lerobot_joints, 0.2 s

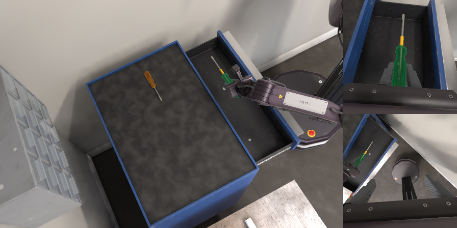R joints 152 -13 -121 66 -84 73 154, 438 74 1329, 0 0 -100, 0 -100 0, 110. L joints -33 64 26 110 -58 3 -134, 434 360 951, 45 -45 -77, -70 -71 0, 27. Torso joints 802. Camera 356 1026 2159, 21 -35 -91, -94 -31 -10
{"right_j1.pos": 151.8, "right_j2.pos": -13.5, "right_j3.pos": -121.5, "right_j4.pos": 65.5, "right_j5.pos": -84.2, "right_j6.pos": 72.6, "right_j7.pos": 153.8, "right_grip.pos": 100, "left_j1.pos": -33.0, "left_j2.pos": 63.6, "left_j3.pos": 26.2, "left_j4.pos": 109.9, "left_j5.pos": -58.3, "left_j6.pos": 3.0, "left_j7.pos": -134.2, "left_grip.pos": 25, "t1.pos": 801.6}

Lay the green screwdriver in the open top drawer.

{"right_j1.pos": 151.8, "right_j2.pos": -13.5, "right_j3.pos": -121.4, "right_j4.pos": 65.5, "right_j5.pos": -84.2, "right_j6.pos": 72.6, "right_j7.pos": 153.8, "right_grip.pos": 100, "left_j1.pos": -32.6, "left_j2.pos": 63.6, "left_j3.pos": 24.7, "left_j4.pos": 109.2, "left_j5.pos": -57.3, "left_j6.pos": 2.9, "left_j7.pos": -135.0, "left_grip.pos": 0, "t1.pos": 801.6}
